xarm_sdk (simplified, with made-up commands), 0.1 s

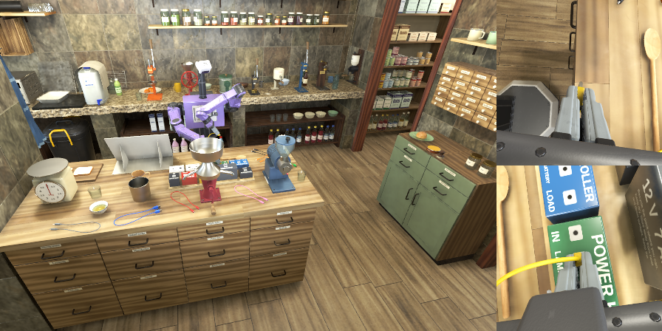R 661 38 78, 0 55 -83, 100 -1 0, 8. L 326 76 144, 7 56 -83, 99 -13 0, 8. Base. Camera 2392 -158 1128, -82 20 -53, 22 97 1
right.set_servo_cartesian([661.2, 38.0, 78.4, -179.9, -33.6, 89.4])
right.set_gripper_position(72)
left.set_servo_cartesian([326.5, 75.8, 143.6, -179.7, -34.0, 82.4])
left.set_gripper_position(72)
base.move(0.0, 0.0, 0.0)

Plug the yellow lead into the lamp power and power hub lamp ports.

right.set_servo_cartesian([662.0, 38.2, 77.2, -180.1, -33.5, 89.4])
right.set_gripper_position(2)
left.set_servo_cartesian([326.7, 75.7, 143.9, -179.7, -34.0, 82.4])
left.set_gripper_position(0)
base.move(0.1, 0.0, 0.0)
